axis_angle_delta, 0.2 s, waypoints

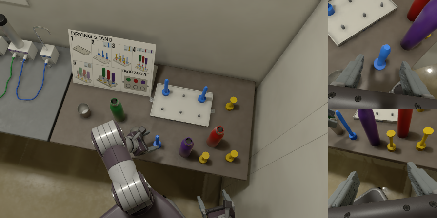R 296 10 988, 32 67 -67, 90 -43 0, 94. L 256 361 932, 67 -12 -74, -17 -98 0, 70. Base. Camera 65 68 2193, 24 28 -93, 78 -62 2

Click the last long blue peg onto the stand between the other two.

right position: 0.0 0.0 0.0
left position: 1.7 -0.4 -1.7; rotation: 0.70 -0.30 0.65 0.2
base: 0.0 0.0 0.0
